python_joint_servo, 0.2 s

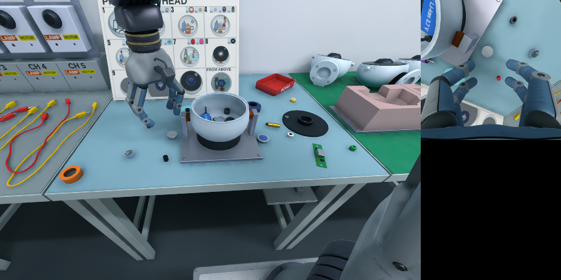R joints -37 9 104 0 66 -90, 685 287 831, 3 2 -100, -60 80 0, 54, tips 18 -35 147, 18 35 147, -18 36 147, -18 -36 147. Torso joints 95. Base. Head -4 43. Camera 317 184 1071, 73 -5 -68, -7 -100 0
arm.servo_j([-0.647, 0.154, 1.806, 0.000, 1.147, -1.565])
arm.gripper.move(0.054)
arm.move_thumb(0.018, -0.035, 0.147)
arm.move_index(0.018, 0.035, 0.147)
arm.move_middle(-0.018, 0.036, 0.147)
arm.move_ring(-0.018, -0.036, 0.147)
torso.move(0.095)
base.move(0.000, 0.000, 0.000)
head.move(-0.068, 0.752)

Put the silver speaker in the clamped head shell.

arm.servo_j([-0.643, 0.170, 1.827, 0.005, 1.136, -1.860])
arm.gripper.move(0.055)
head.move(-0.070, 0.752)
